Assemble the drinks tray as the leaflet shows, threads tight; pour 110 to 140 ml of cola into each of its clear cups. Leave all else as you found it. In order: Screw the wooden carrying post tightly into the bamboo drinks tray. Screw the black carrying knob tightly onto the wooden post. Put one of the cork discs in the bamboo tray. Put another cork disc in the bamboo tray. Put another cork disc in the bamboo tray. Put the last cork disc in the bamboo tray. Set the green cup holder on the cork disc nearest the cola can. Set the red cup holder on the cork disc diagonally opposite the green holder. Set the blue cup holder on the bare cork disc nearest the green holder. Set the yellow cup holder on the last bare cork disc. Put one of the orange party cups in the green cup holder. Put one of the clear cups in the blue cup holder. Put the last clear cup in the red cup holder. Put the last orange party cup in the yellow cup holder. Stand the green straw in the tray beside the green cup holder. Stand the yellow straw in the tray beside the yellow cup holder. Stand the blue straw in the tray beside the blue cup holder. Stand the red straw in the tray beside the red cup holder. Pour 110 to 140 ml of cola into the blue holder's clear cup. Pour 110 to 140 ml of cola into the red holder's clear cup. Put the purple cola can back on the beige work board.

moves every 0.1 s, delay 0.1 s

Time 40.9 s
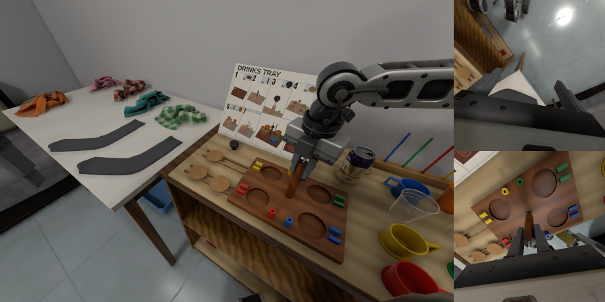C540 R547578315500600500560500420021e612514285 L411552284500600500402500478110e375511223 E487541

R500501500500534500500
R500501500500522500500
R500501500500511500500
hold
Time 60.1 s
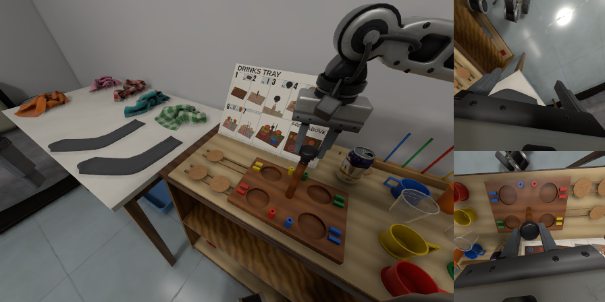C540 R547560315499600501408499538038e613517285 L411552284500600500402500478110e375511223 E487541

R501501502
R501504501
R501505501
R502507501
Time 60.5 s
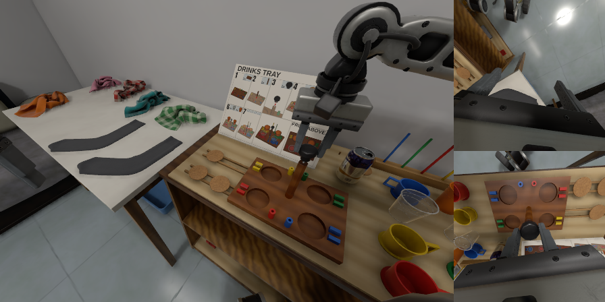C540 R547560315499600500408499538038e613517286 L411552284500600500402500478110e375511223 E487541

hold
R501502501
hold
hold
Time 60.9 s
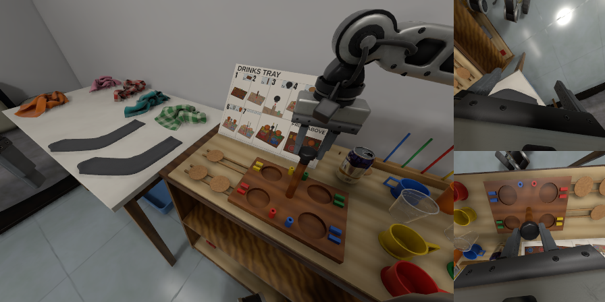C540 R547562315499600500408499538038e613518285 L411552284500600500402500478110e375511223 E487541

R501503501
R501505501500501500500
R501506501500509500500
R501506501500519499500
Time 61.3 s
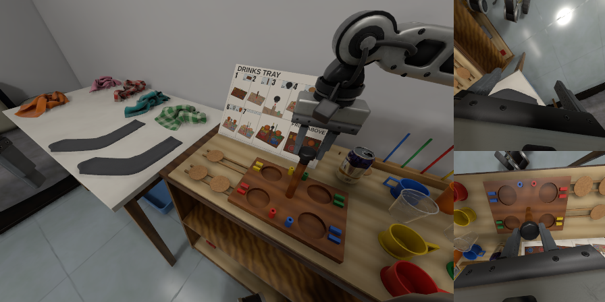C540 R547562315499600501408499540038e613518286 L411552284500600500402500478110e375511224 E487541

R500506500500532499500e500496499
R501506500499544499500
R501506500499550499500
R501506500499551499500
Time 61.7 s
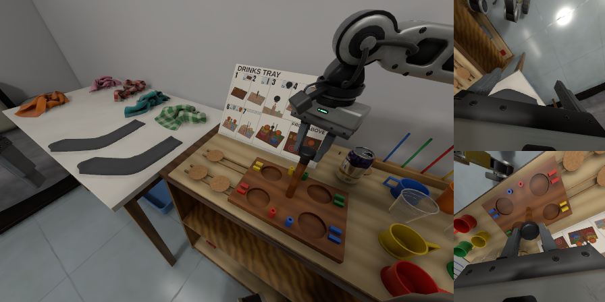C540 R547562315499600501441499581038e613517285 L411552284500600500402500478110e375511223 E487541

R500506499499551500500
R500506499499551500500e499497500
R500506499499551500500e500496499
R500506499499552500500e500499500
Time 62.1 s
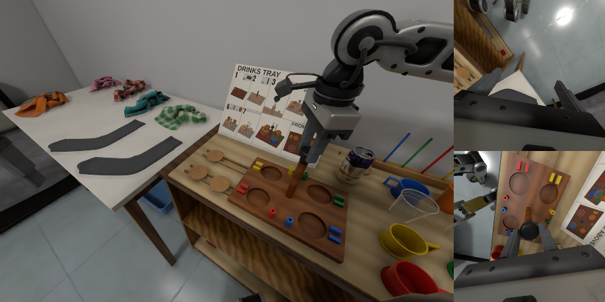C540 R547562315501600502514498599038e612516285 L411552284500600500402500478110e375511223 E487541

R500505499498552501500e500500500
R500505499498551501500e500497499
R499506499499551501500
R499506499499552501500
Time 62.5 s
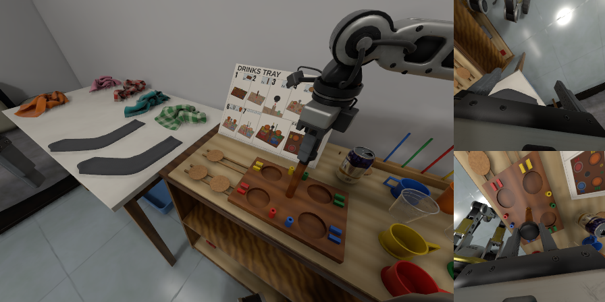C540 R547562315502600501579498562038e612514285 L411552284500600500402500478110e375511223 E487541

R499506499499552502500
R499506499499551502500
R499506499499551502500e501499498
R498506499499551502500e501498498
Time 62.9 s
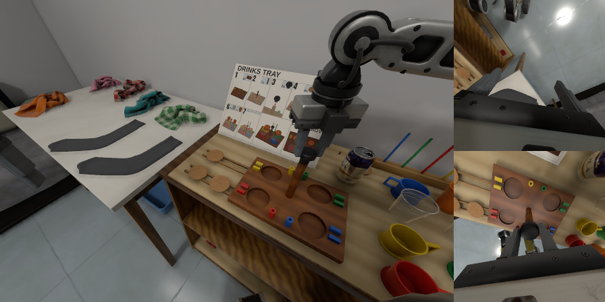C540 R548562315502600500599498489038e612513285 L411552284500600500402500478110e375511223 E487541

R498506500500551502500e501498498
R498506500500551502500e502499497
R498506500500551502500e502499497
R498506500501549502500
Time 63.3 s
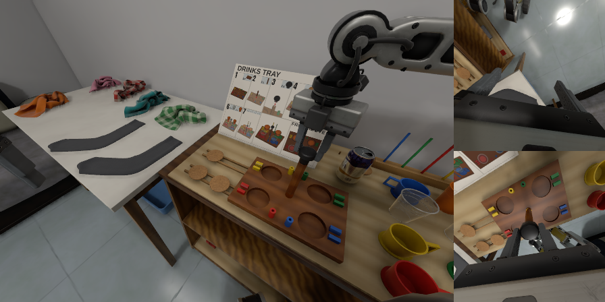C540 R548562315502600499564498423038e611511285 L411552284500600500402500478110e375511223 E487541

R498506500501538502500
R498506500501525502500
R498506501501514502500
hold
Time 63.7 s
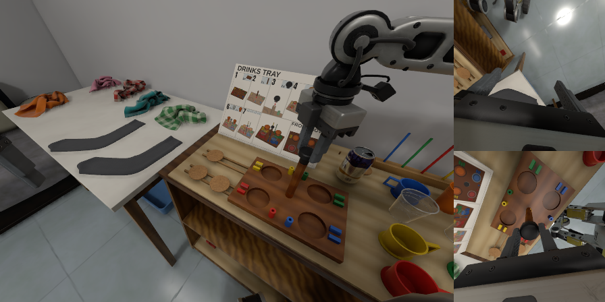C540 R548562315501600499520498402038e612511284 L411552284500600500402500478110e375511223 E487541

hold
R500500501500500500500
hold
hold
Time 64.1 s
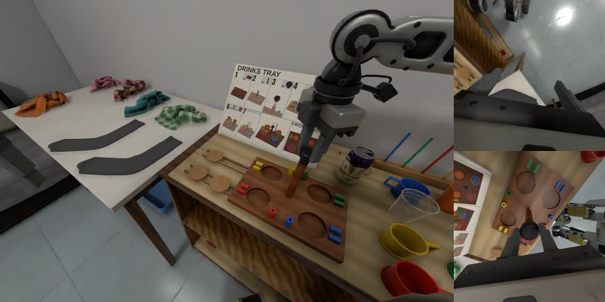C540 R548562315501600498518498402038e612511284 L411552284500600500402500478110e375511223 E487541

hold
R499500500500500500511
hold
R500501500
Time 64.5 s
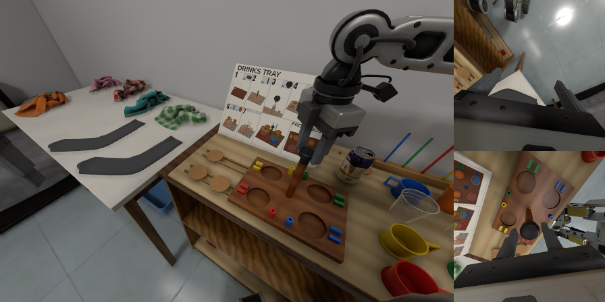C540 R548562315501600498518498402049e612511284 L411552284500600500402500478110e375511223 E487541

R499502500501493501500
R498504500501483501500
R499503500501469501500
R500501500500457500500
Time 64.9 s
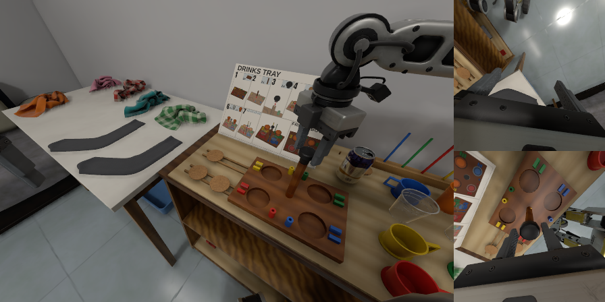C540 R547563315500600499536499407049e612511284 L411552284500600500402500478110e375511223 E487541

R500500499500451500500
R500500500500449500500e500500500
R501500500500448500500
R500500500501448500500
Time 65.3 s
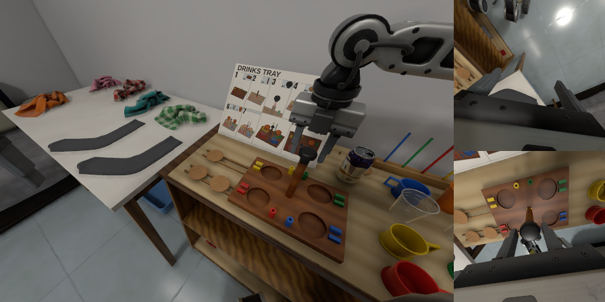C540 R547563315500600499590499456049e612513284 L411552284500600500402500478110e375511223 E487541

R500500500501448500500
R500500500500448500500e501501500
R500500500500449500500
R500500500500449500500
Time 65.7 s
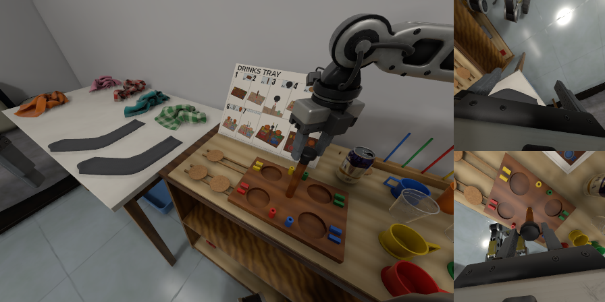C540 R547563315500600500595500532049e612514285 L411552284500600500402500478110e375511223 E487541

R500501500500448500500
R500500500500448500500
R500500500500448500500e500501500
R500500500500448500500
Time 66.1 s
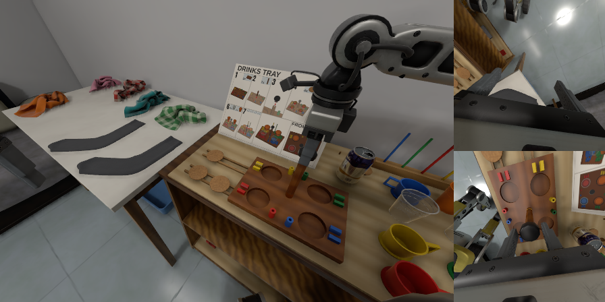C540 R547563315500600501544499590049e612516285 L411552284500600500402500478110e375511223 E487541

R500500500500448500500
R500500500500448500500
R500500500500449500500e500500500
R500501500500449500500
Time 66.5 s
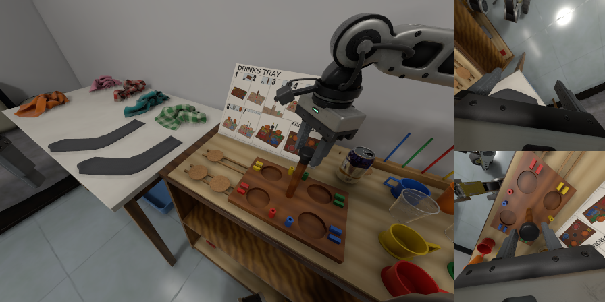C540 R547563315500600501467499595049e612517285 L411552284500600500402500478110e375511223 E487541

R500500500500448500500
R500500500500448500500
R500500500500448500500e498500501
R500500500500448499500
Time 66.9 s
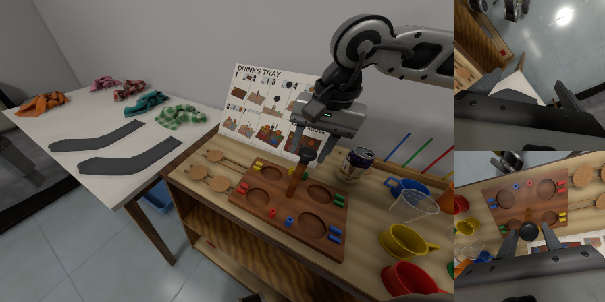C540 R547563315499600500410499544049e613518285 L411552284500600500402500478110e375511223 E487541

R500500500500449500500
R500500500500450500500
R500500500500459500500
R500500500500471500460e501498499
